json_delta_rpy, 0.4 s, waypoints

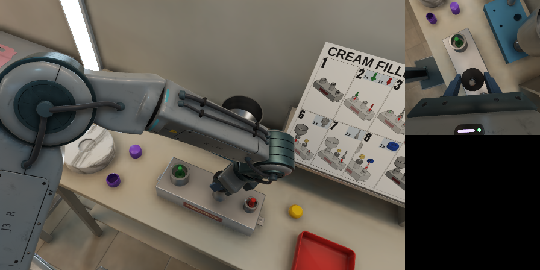R 534 -157 154, 7 36 -93, 98 -21 -1, 53. Camera 219 -242 765, 53 26 -81, 51 -86 6

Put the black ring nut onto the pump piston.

{"arm": {"position": {"x": 0.2, "y": 0.2, "z": -12.3}, "rotation": {"roll": -0.1, "pitch": 0.0, "yaw": 0.0}, "grip": 0.39}}
